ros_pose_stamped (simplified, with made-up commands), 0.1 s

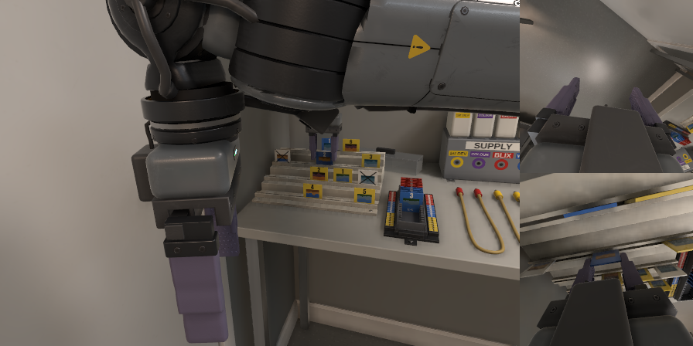R 336 -530 94, 0 0 -100, -93 36 0, 50. L 539 199 221, 0 0 -100, 0 -100 0, 94. Base. Camera 487 438 397, 4 -94 -34, -100 -2 -6
right_pose: {position: {x: 0.3358, y: -0.5295, z: 0.0940}, orientation: {x: -0.566, y: 0.825, z: -0.001, w: 0.002}}
right_gripper: {position: 0.0495}
left_pose: {position: {x: 0.5388, y: 0.1991, z: 0.2209}, orientation: {x: -1.000, y: 0.000, z: 0.000, w: 0.000}}
left_gripper: {position: 0.0940}
base: {forward: 0.0000, left: 0.0000, turn_left: 0.000}

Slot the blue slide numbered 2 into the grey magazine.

right_pose: {position: {x: 0.3353, y: -0.5293, z: 0.1030}, orientation: {x: -0.566, y: 0.825, z: -0.001, w: 0.002}}
right_gripper: {position: 0.0474}
